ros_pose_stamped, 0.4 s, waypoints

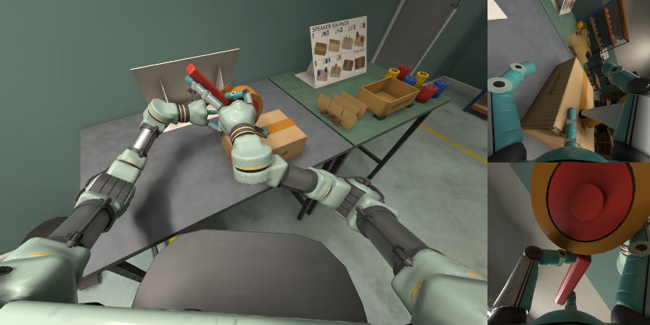R 573 72 291, 95 30 9, -24 88 -42, 125, tips 0 6 129, 83 50 140, -91 60 130. L 699 97 138, 45 -85 -26, 13 -22 97, 110, tips 0 64 147, 55 -32 146, -56 -26 146. Base. Head 3 50. Camera 101 5 567, 64 3 -77, 5 -100 0
right_pose: {position: {x: 0.5730, y: 0.0720, z: 0.2911}, orientation: {x: -0.243, y: 0.629, z: -0.045, w: 0.737}}
right_gripper: {position: 0.1251}
right_thumb: {thumb_x: 0.0000, thumb_y: 0.0057, thumb_z: 0.1286}
right_index: {index_x: 0.0827, index_y: 0.0502, index_z: 0.1396}
right_middle: {middle_x: -0.0913, middle_y: 0.0600, middle_z: 0.1300}
left_pose: {position: {x: 0.6990, y: 0.0967, z: 0.1380}, orientation: {x: 0.768, y: 0.196, z: 0.144, w: 0.593}}
left_gripper: {position: 0.1099}
left_thumb: {thumb_x: 0.0000, thumb_y: 0.0637, thumb_z: 0.1466}
left_index: {index_x: 0.0555, index_y: -0.0317, index_z: 0.1463}
left_middle: {middle_x: -0.0557, middle_y: -0.0255, middle_z: 0.1464}
base: {forward: 0.0000, left: 0.0000, turn_left: 0.000}
head: {pan: 0.054, tilt: 0.872}

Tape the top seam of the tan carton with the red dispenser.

right_pose: {position: {x: 0.5339, y: 0.1432, z: 0.2785}, orientation: {x: -0.284, y: 0.607, z: -0.087, w: 0.737}}
right_gripper: {position: 0.1248}
right_thumb: {thumb_x: 0.0000, thumb_y: 0.0178, thumb_z: 0.1147}
right_index: {index_x: 0.0823, index_y: 0.0481, index_z: 0.1400}
right_middle: {middle_x: -0.0871, middle_y: 0.0461, middle_z: 0.1388}
left_pose: {position: {x: 0.6991, y: 0.0955, z: 0.1342}, orientation: {x: 0.769, y: 0.194, z: 0.149, w: 0.590}}
left_gripper: {position: 0.1148}
left_thumb: {thumb_x: 0.0000, thumb_y: 0.0627, thumb_z: 0.1465}
left_index: {index_x: 0.0550, index_y: -0.0322, index_z: 0.1464}
left_middle: {middle_x: -0.0573, middle_y: -0.0384, middle_z: 0.1453}
base: {forward: -0.0001, left: 0.0001, turn_left: 0.000}
